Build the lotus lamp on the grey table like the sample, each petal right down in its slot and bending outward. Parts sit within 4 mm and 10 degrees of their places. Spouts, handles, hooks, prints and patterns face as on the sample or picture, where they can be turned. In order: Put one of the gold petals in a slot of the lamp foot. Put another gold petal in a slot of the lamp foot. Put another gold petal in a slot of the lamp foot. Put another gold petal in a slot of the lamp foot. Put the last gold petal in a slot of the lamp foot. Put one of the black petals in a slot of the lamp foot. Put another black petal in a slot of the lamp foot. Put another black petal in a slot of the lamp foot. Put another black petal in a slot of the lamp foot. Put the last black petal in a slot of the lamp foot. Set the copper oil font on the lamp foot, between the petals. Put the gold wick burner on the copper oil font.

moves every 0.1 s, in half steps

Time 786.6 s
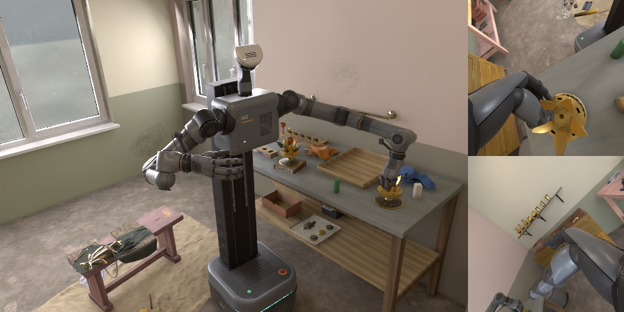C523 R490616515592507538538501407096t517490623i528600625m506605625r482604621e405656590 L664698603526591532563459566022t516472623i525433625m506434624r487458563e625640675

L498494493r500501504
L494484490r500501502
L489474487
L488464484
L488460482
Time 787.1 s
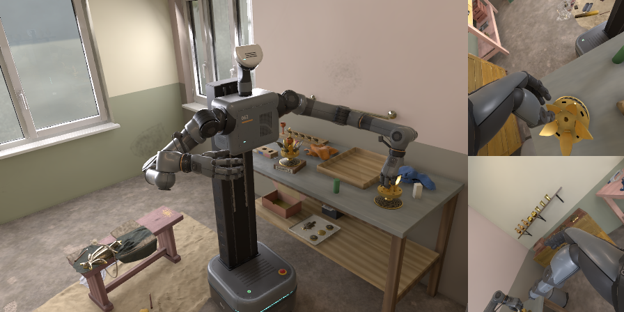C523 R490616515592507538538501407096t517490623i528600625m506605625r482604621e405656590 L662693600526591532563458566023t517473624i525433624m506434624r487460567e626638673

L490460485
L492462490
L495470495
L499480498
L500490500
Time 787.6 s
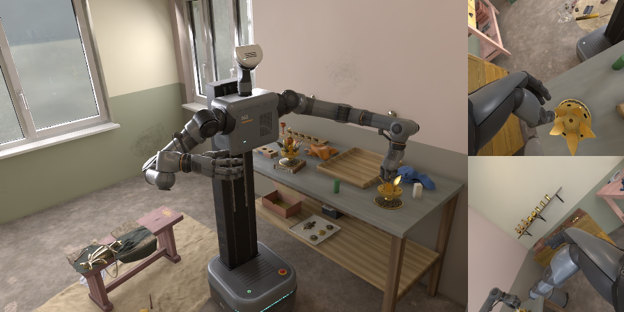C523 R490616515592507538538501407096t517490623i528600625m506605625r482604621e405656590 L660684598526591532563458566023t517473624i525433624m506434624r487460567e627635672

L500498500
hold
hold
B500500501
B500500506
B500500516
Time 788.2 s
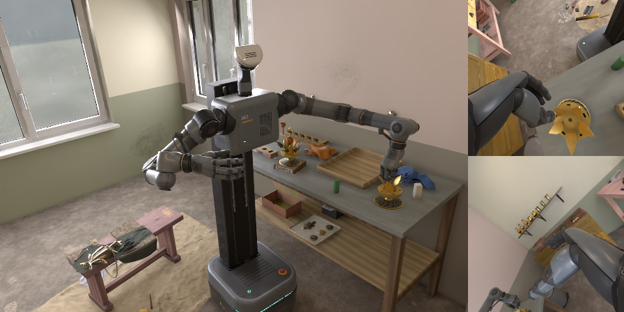C523 R491616514592506539539501408096t517490623i528600625m506605625r482604621e405656590 L660684599526591532562458566023t517473624i525433624m506434624r487460567e627635672

B500500529
R504500501 L501500502 B500500542
L503500505 B500500552
B500500560
B500500566
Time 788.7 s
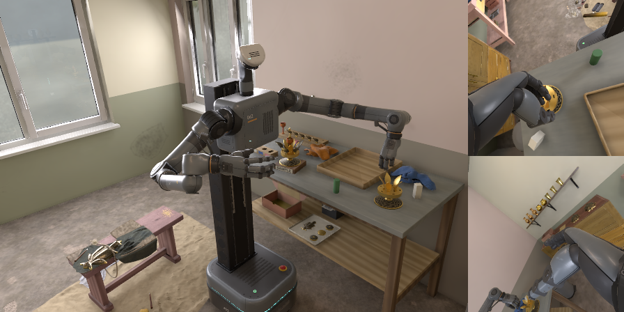C523 R517616515584507554554501416096t517490623i528600625m506605625r482604621e417656576 L667684629520591537549459576023t517473624i525433624m506434624r487460567e622635693

R502498501 L499500502 B500500571
B500500576
B500500579
B500500580
B500500578
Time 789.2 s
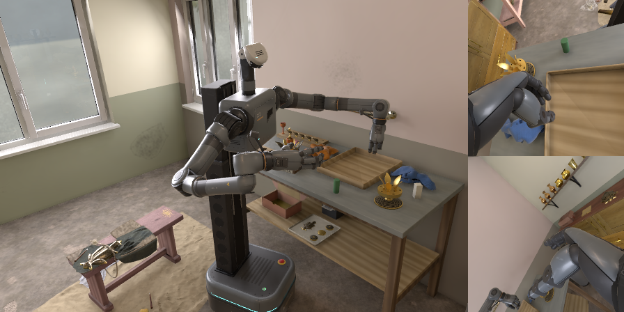C523 R556615526565507576576501435096t517490623i528600625m506605625r482604621e442656555 L668684678508591541525459587023t517473624i525433624m506434624r487460567e606635726

B500500575
B500500570
B500500564
R498500499 B500500555
B500500545
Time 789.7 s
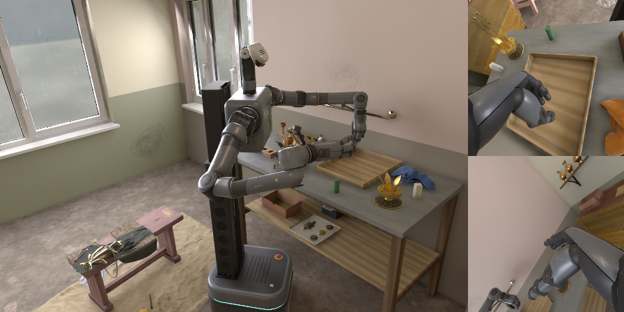C523 R585615543545507589589501455096t517490623i528600625m506605625r482604621e469656544 L657684717499591541504459591023t517473624i525433624m506434624r487460567e585635750

L501498498 B500500536
R497500497 L501498496 B500500525
B500500513
R499502498 L501500496
hold
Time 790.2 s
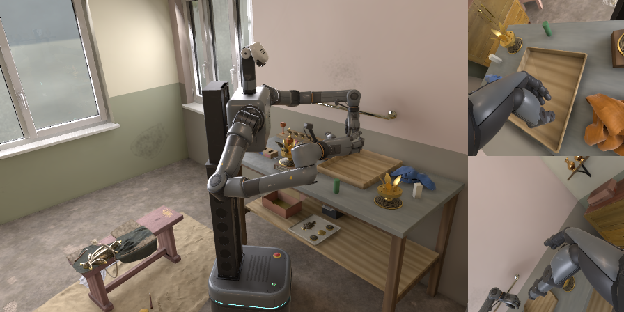C523 R591615549539507592592501461096t517490623i528600625m506605625r482604621e478656542 L653684727496591541498459591023t517473624i525433624m506434624r487460567e577635756

R499500498
hold
hold
hold
hold
L496488505501504498500
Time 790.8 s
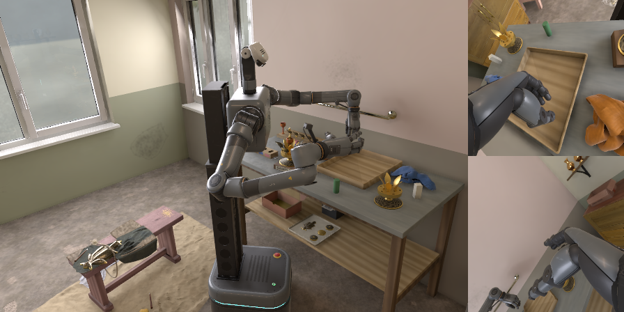C523 R591616548539507592592501461096t517490623i528600625m506605625r482604621e477656542 L653684727496591541498459591023t517473624i525433624m506434624r487460567e577635756

L490476514501508498500
L477464529493514496500
L464456548482520491500
L447458572476524489500
L435466592477528487500
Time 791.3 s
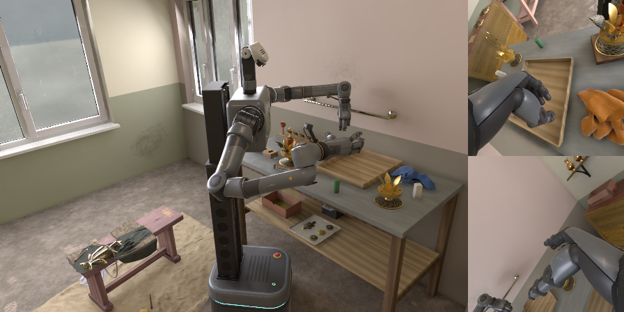C523 R591616548539506592592501461096t517490623i528600625m506605625r482604621e477656542 L644674739510595529512470595023t517473624i525433624m506434624r487460567e566630766

L429472601480532488500e405470551
L428478603485532488500e410472540
L430484605492532490500e417474529
L430488605501532490500e426480521
L430496605505532489500e429490516
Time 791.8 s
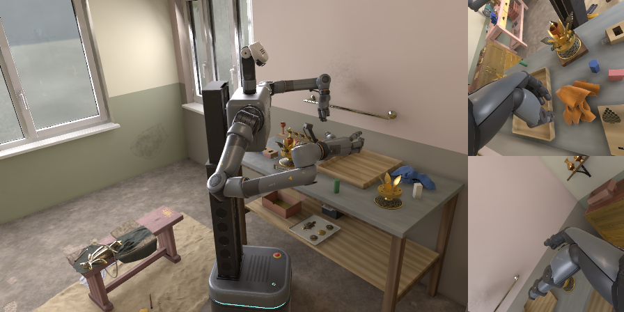C523 R591615548539506592592501461096t517490623i528600625m506605625r482604621e477656542 L625669765528595516538474589023t517473624i525433624m506434624r487460567e542623776

L430504605510532488500e426500511
L427514608514532485500e426512506
L424522610515532483500e421520501
L417530612515530481500
L411538610516528480500
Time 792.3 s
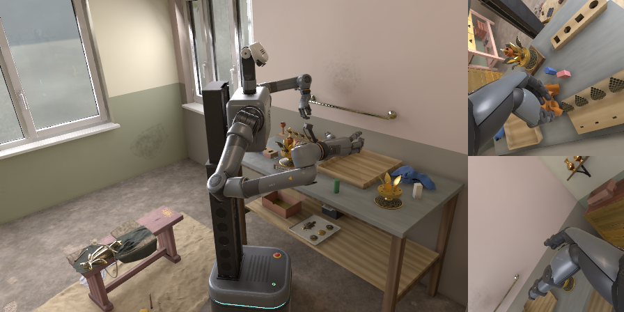C523 R591616548539507592592501461096t517490623i528600625m506605625r482604621e477656542 L606673794548586515556456570023t517473624i525433624m506434624r487460567e521626777

L408538607517528478500
L404538606517528478500
L400538605517526478500
L403538598516524480500
L414546580513522483500
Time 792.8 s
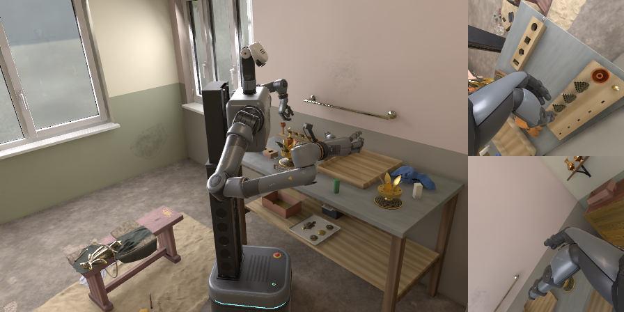C523 R591615548539506592592501461096t517490623i528600625m506605625r482604621e477656542 L582682821568572511560436548023t517473624i525433624m506434624r487460567e500631772

L431558562512520487500
L458572538507516491500
L480578519502512494500
L493572509501506498500
L498560501e510530492
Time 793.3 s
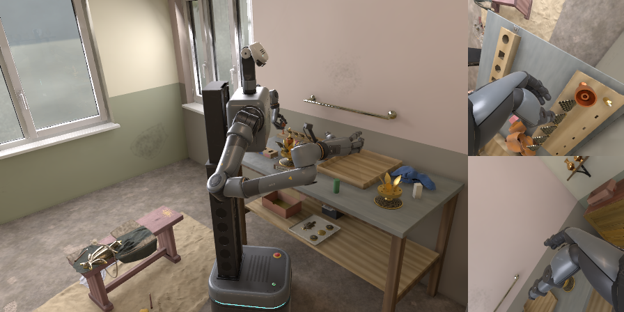C523 R591615548539507592592501461096t517490623i528600625m506605625r482604621e477656542 L574700828574567505561430538023t517473624i525433624m506434624r487460567e497639769

L499540498
L499526498500500500500
hold
L500504500
hold
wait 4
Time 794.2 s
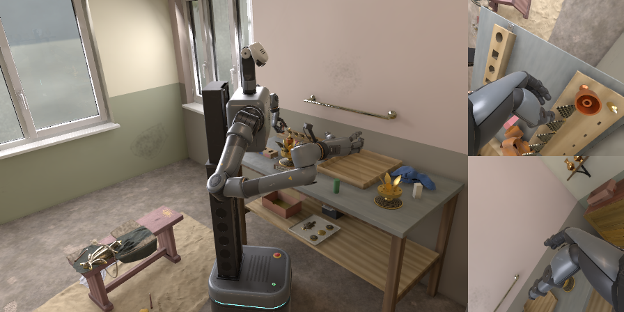C523 R591615548539507592592501461096t517490623i528600625m506605625r482604621e477656542 L574705828574567505561430538023t517473624i525433624m506434624r487460567e499642768

L503502503
L508506508
L515512514
L519516520
L525520523501502502500
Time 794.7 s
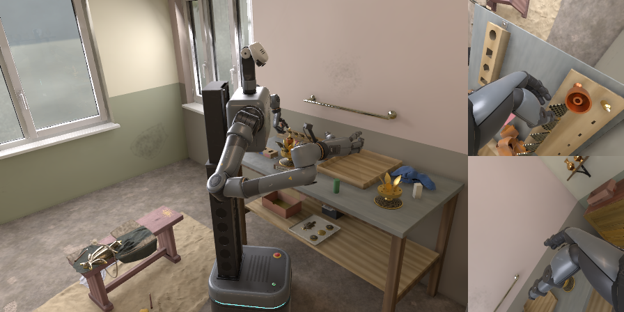C523 R591615548539507592592501461096t517490623i528600625m506605625r482604621e477656542 L577708831574567505561430538023t517473624i525433624m506434624r487460567e504643769

L525520523t500496500i500501501m500502501
L519518520t500494500i500503501m500504501
L515516514i500504500m500505500
L510510509t500495500i499507500m500506500
L505506504t500495500i499506500m500506500
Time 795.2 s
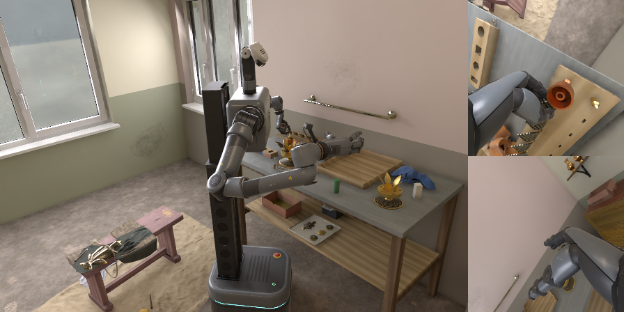C523 R591615548539507592592501461096t517490623i528600625m506605625r482604621e477656542 L582712836573568505562431537011t517467624i525439625m506440625r487460567e513644771

Lt500495500i499506500m500505500
L502500501t500495500i499507500m500506500
Lt500495500i499507500m500506500
Lt500495500m500505500
Lt501495498i500504498m500502498
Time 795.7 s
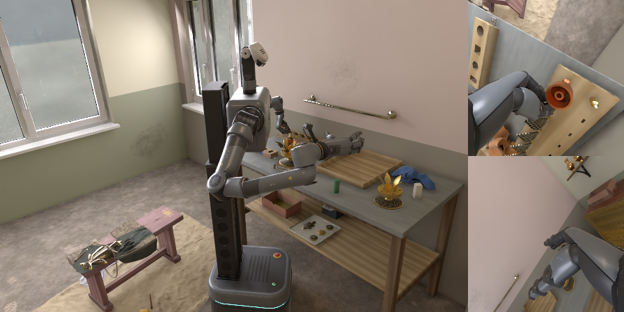C523 R591615548539507592592501461096t517490623i528600625m506605625r482604621e477656542 L582712836573568505562431537000t516462625i524446626m506447626r487460567e514644771

Lt502485494i499508496m500505496r500500498
Lt503476489i499512494m500510494r500500497
Lt503475489i499513494m500511494
L498498499i499515494m500512494r500500497
L498494499501500498500r500500497
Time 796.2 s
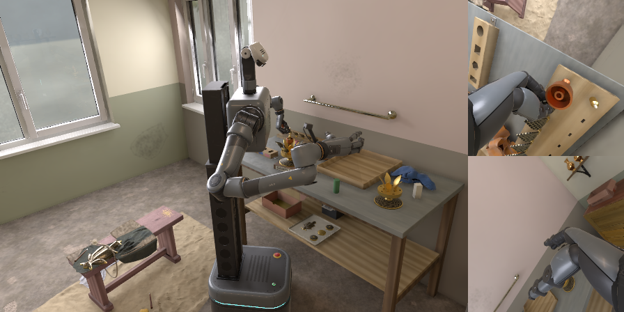C523 R591615548539507592592501461096t517490623i528600625m506605625r482604621e477656542 L582712836573568505562431537000t516460623i524446625m506447624r487460563e514644771

L498486499m500511494
L500470500t504476489r500500497
L500454500
L500434500
L501420498r500499498
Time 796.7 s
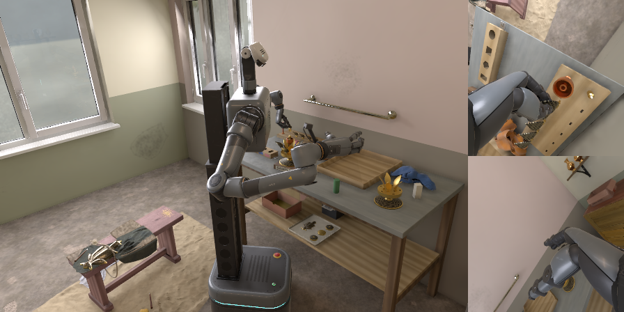C523 R591615548539507592592501461096t517490623i528600625m506605625r482604621e477656542 L582700836574567505561430537000t516460623i524446625m506447624r487460559e510640772

L502416486e474472503
L508422471500502500500e469478498
L515440444r500499499e466484497
L524458420498504499500e461494489
L529476396498506499500e463506486
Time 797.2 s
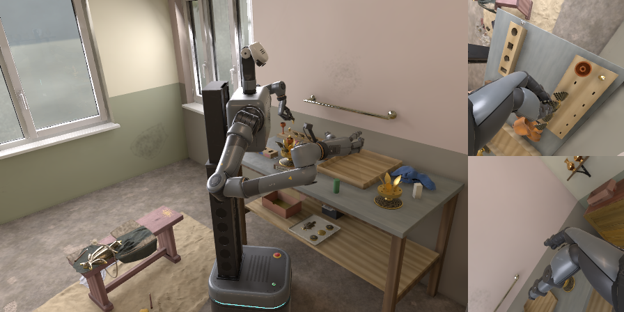C523 R591615548539507592592501461096t517490623i528600625m506605625r482604621e477656542 L586684821574568504562430535000t516460623i524446625m506447624r487458557e501635772

L533488380498506499500r500499499
L535494373498506501500
L537496373498506501500
L538496371498506499500
L536496371498506499500
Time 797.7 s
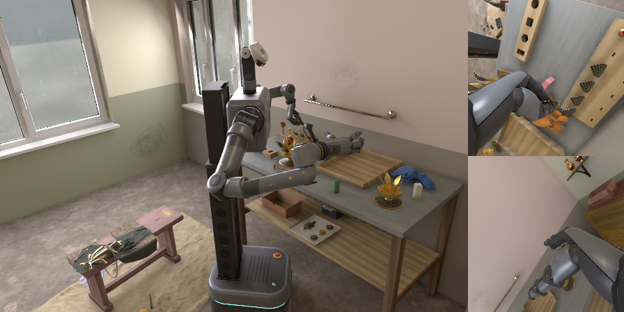C523 R591615548539507592592501461096t517490623i528600625m506605625r482604621e477656542 L596682787573568500565431532000t516460623i524446625m506447624r486457556e495636769

L535496373498508501500
L537496373498508501500
L538496371498506499500
L537494373498506499500
L538494371498508501500
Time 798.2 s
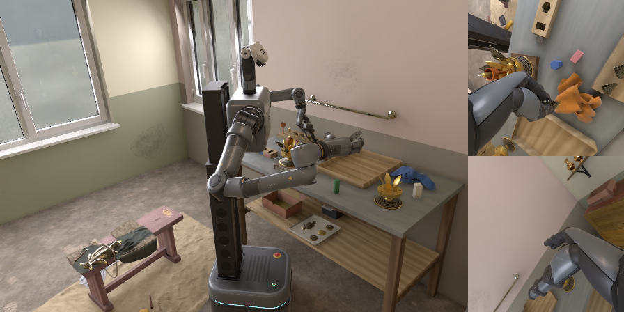C523 R591615548539507592592501461096t517490623i528600625m506605625r482604621e477656542 L605681752572569496567432529000t516460623i524446625m506447624r486457556e502637771

L536494371498508501500
L535494373498506501500
L537494373498506499500e598498513
L538494371498508499500
L535496373498508501500
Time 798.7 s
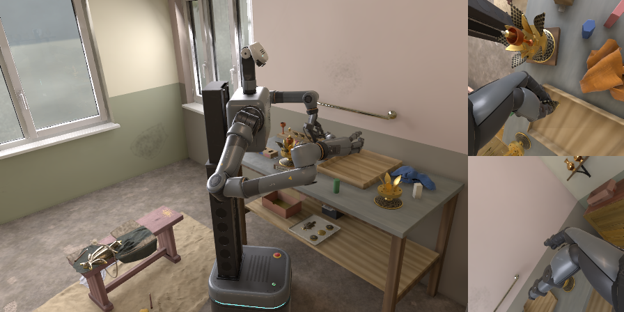C523 R591615548539507592592501461096t517490623i528600625m506605625r482604621e477656542 L615680718571570491569432526000t516460623i524446625m506447624r486457556e527635775

L534496377498506501500
L534494383498506501500e619532466
L535494381498508499500e617558445
L535494373498508499500e619560429
L536492371498506501500e615550415
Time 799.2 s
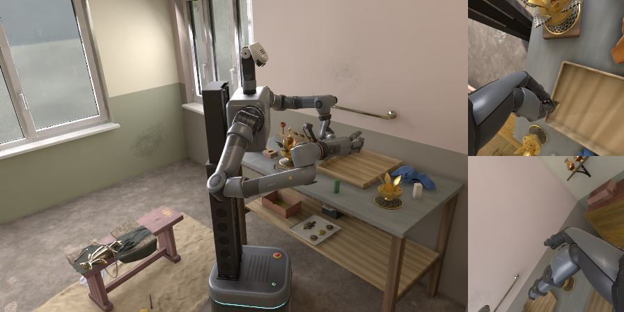C523 R591615548539507592592501461096t517490623i528600625m506605625r482604621e477656542 L623679688570570488571433523000t516460623i524446625m506447624r486457556e560643765

L536494371498506501500e605542406
L534494368498508499500e597532398
L533494372500508500500e586522393
L535492375500506500500
L535492373498506499500
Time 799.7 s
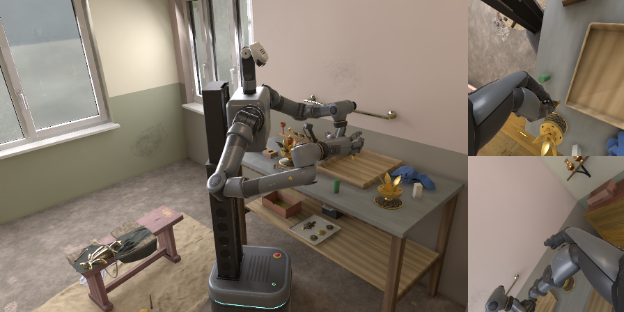C523 R591615548539507592592501461096t517490623i528600625m506605625r482604621e477656542 L633678653569571484573434519000t516460623i524446625m506447624r486457556e585650737

L533494372498506499500
L533494374498506499500
L534496377498506499500
L535498379498506499500
L536506394498506499500
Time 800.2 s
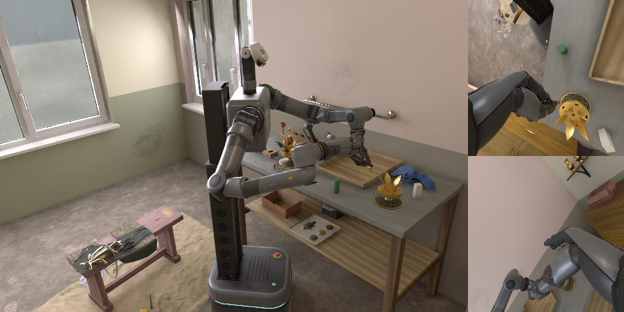C523 R591616548539507592592501461096t517490623i528600625m506605625r482604621e477656542 L642677619567571480574435516000t516460623i524446625m506447624r486457556e597645705

L536520414
L535540447496502499500
L534556474
L530558496498502501500
L522554504
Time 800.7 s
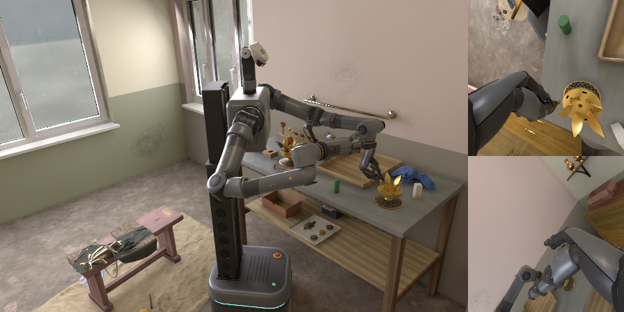C523 R591616548539507592592501461096t517490623i528600625m506605625r482604621e477656542 L651688605566572478575435514000t516460623i524446625m506447624r486457556e597643690

L513540506498500499500i499515493m500510495
L505522504e492516500
L499510502
hold
hold
hold
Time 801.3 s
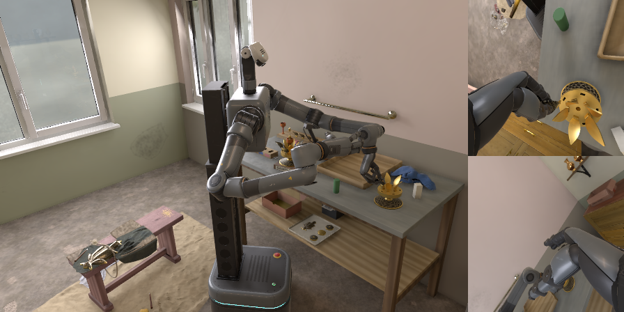C523 R591616548539507592592501461096t517490623i528600625m506605625r482604621e477656542 L653694606566571477575435515000t516460623i524446625m506447624r486457556e595646689

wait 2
L501500502
L503502505
L504504507499500502500
L504506509
L504506509
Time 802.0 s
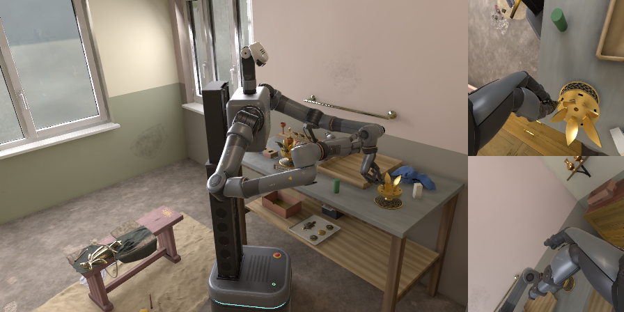C523 R591616548539507592592501461096t517490623i528600625m506605625r482604621e477656542 L653695607566572477575436515000t516460623i524446625m506447624r486457556e595646690

L504506507499500502500
L503506505
L501506502
L500506500
L501508498
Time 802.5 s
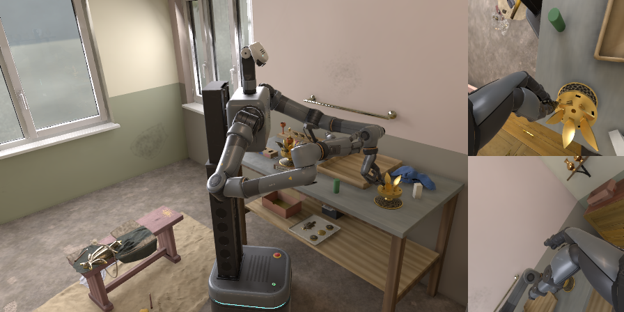C523 R591616548539507592592501461096t517490623i528600625m506605625r482604621e477656542 L654697608565572477576436515000t516460623i524446625m506447624r486457556e595647690

L501510498
L498510499
L498510501
L499510502
L500510500
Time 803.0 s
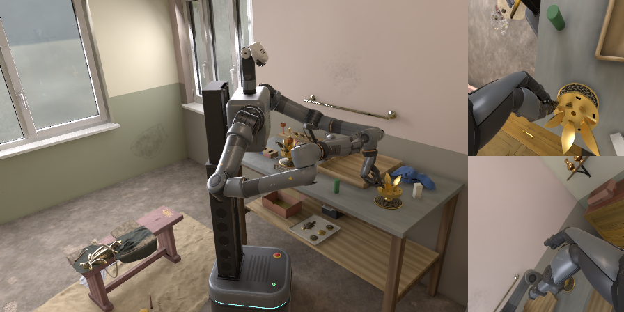C523 R591616548539507592592501461096t517490623i528600625m506605625r482604621e477656542 L654700608565572477576436515000t516460623i524446625m506447624r486457556e595648690

L500512500
L500508500
hold
hold
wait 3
Lt502488495i499508497m500505497
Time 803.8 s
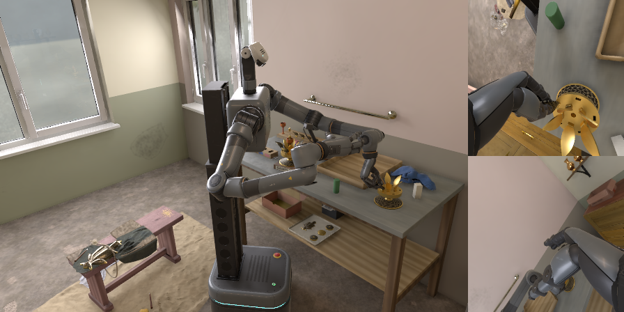C523 R591616548539507592592501461096t517490623i528600625m506605625r482604621e477656542 L654701608565572477576436515000t516460623i524446625m506447624r486457556e594648690

L500498500t500501500i500501500m500501500
Li500499500m500499500
L500498500t500501500i500498500m500498500
Lt500501500i500498500m500497500
Lt500502500i500497500m500497500
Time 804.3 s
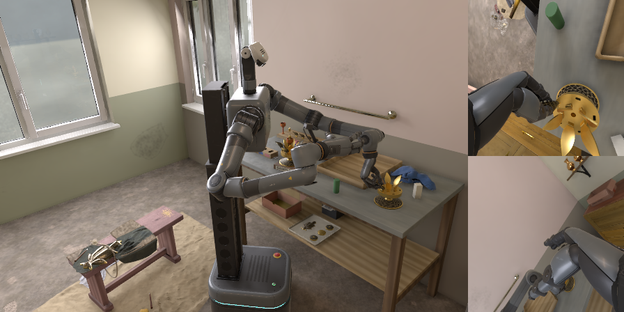C523 R591616548539507592592501461096t517490623i528600625m506605625r482604621e477656542 L654701608565572477576436515002t516463623i524444625m506444625r486457556e594648690

Lt500508500i501491499m500491500r500501504
Lt500510500i501489499m500489500r500501505
Lr500501505
Li500496500r500501505
L499498502r500501505
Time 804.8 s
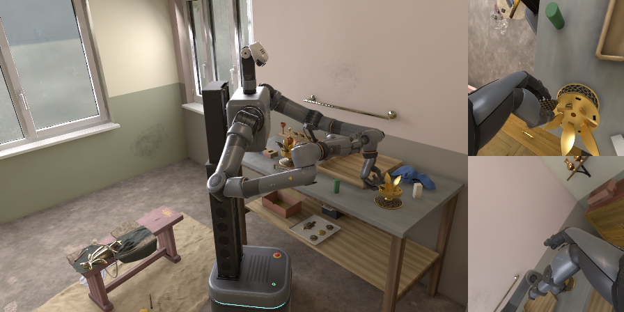C523 R591616548539507592592501461096t517490623i528600625m506605625r482604621e477656542 L654701608565572477576436515023t516472623i525433624m506433625r487459563e594648690

L494494500t501501500r500501504
L487490496
L475480493
L467466491t500501500
L467448491
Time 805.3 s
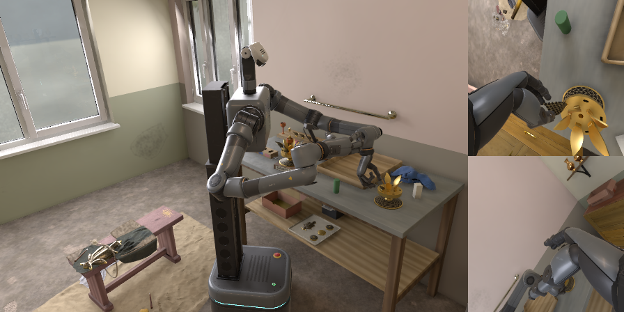C523 R591616548539507592592501461096t517490623i528600625m506605625r482604621e477656542 L648695606565572477576436515024t517473623i525433624m506433625r487460566e595648691

L469432491
L479412492
L488396497
L495386503
L497384510e516460496
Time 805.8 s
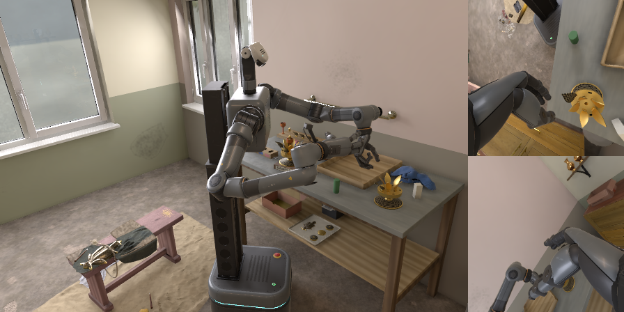C523 R591616548539506592592501461096t517490623i528600625m506605625r482604621e477656542 L644668605565572477576436515024t517474623i525433624m506433625r487460566e599640692

L493400525e512472510
L487420546500498500500
L482452574
L473484598
L468506618
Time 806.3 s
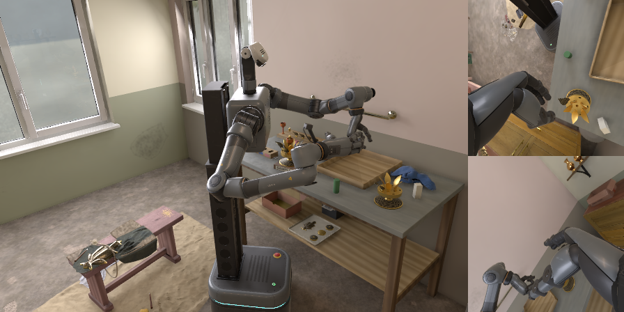C523 R591616548539506592592501461096t517490623i528600625m506605625r482604621e477656542 L640654620566572477575436516024t517474623i525433624m506433625r487460566e601637704

L465516627e478518627
L464522629501500502500
L463524633
L464524631
L462522629
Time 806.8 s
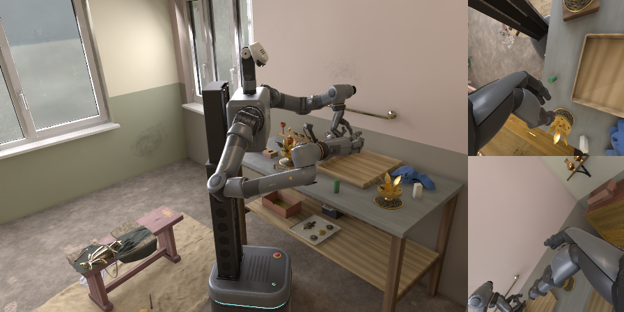C523 R591615548539506592592501461096t517490623i528600625m506605625r482604621e478657542 L630658655566572477575436515024t517474623i525433624m506433625r487460566e589642738

L462522631501496502500
L462522631501492502500e398496605
L462524629504490501500
L462524629508486502500
L464522629510484503500e380466575
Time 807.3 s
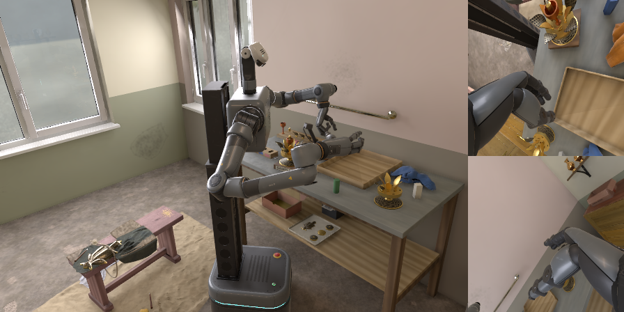C523 R591615548539507592592501461096t517490623i528600625m506605625r482604621e477656542 L619664690567573484574436519024t517474623i525433624m506433625r487460566e561639766

L465522627508482500500e375478555
L462522629508482500500e371494537
L462522629510482501500e376510520
L462522631510482503500e382520505
L464522629510482503500
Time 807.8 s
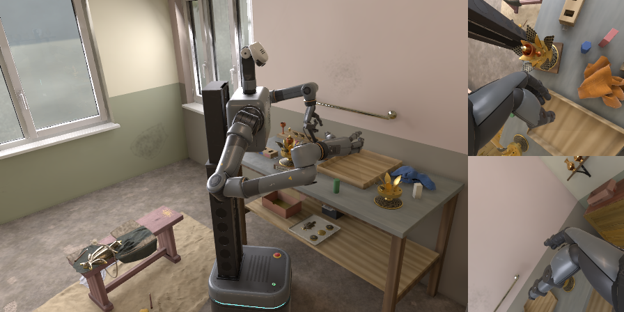C523 R591615548539506592592501461096t517490623i528600625m506605625r482604621e477656542 L608670728567574500572435526024t517474623i525433624m506433625r487460566e528639774

L464522629510482503500
L462522631510482503500
L462524631510482503500
L462524631510482503500
L462522631510482503500
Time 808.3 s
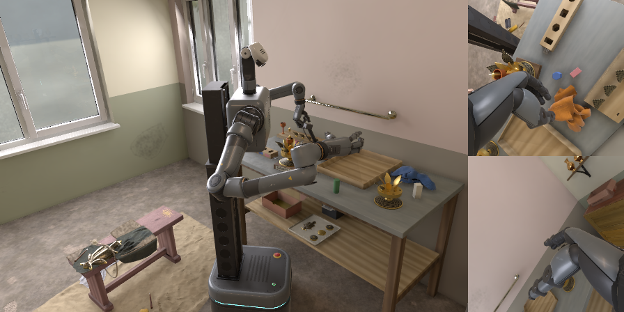C523 R591615548539506592592501461096t517490623i528600625m506605625r482604621e477656542 L598675763564575516569434531024t517474623i525433624m506433625r487460566e504640770

L462522631510480503500
L462524629510482503500e467506485
L462524631510482503500e477512485
L462524629508482502500e486504492
L464528625507482504500e494496498
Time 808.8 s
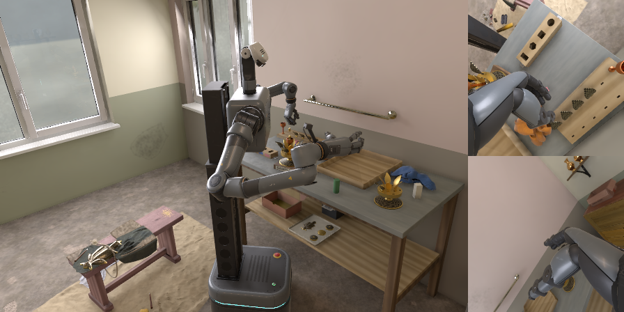C523 R591615548539507592592501461096t517490623i528600625m506605625r482604621e477656542 L589680794560574530565433537024t517474623i525433624m506433625r487460566e496641767

L467538611509482505500e500498500
L473548592507484504500e504502501
L481564563505488504500e507514498
L487574538506490502500
L495574517
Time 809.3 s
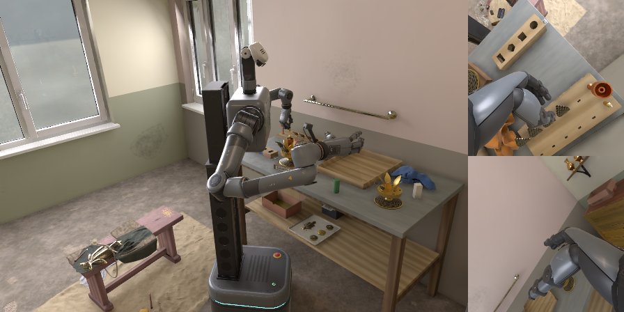C523 R591615548539507592592501461096t517490623i528600625m506605625r482604621e477656542 L582696816553574541562433541024t517474623i525433624m506433625r487460566e497643767

L496566505502498501500
L498548499
L501530498
hold
L500504500
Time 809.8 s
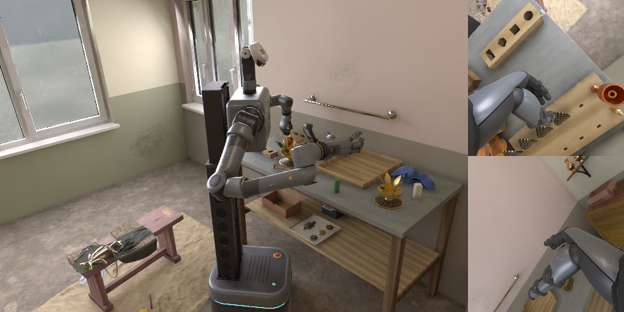C523 R591615548539507592592501461096t517490623i528600625m506605625r482604621e477656542 L582705817553574542562433541024t517474623i525433624m506433625r487460566e498646766

hold
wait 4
L504502501
L509506505
L518512511
L524516517
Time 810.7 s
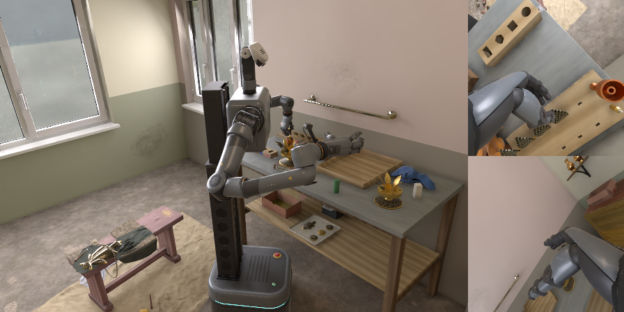C523 R591615548539507592592501461096t517490623i528600625m506605625r482604621e477656542 L584707818553574542562433541024t517474623i525433624m506433625r487460566e500647766

L530520521502500501500
L530522521t500498500i500502500m500503500
L524520517t500496500i500504500m500505500
L517514513t500496500m500505500
L511510507t500496500i500504500m500505500
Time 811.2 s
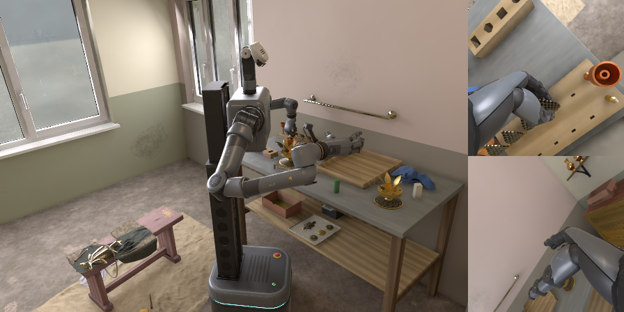C523 R591615548539507592592501461096t517490623i528600625m506605625r482604621e477656542 L591712823552574542562433541017t517470623i525436624m506438625r487460566e509649768

L507506504t500496500i500504500m500505500
Li500504500m500505500
Lt500496500i500504500m500505500
Lt500496500i500504500m500505500
Lt500496500i500504500m500506500
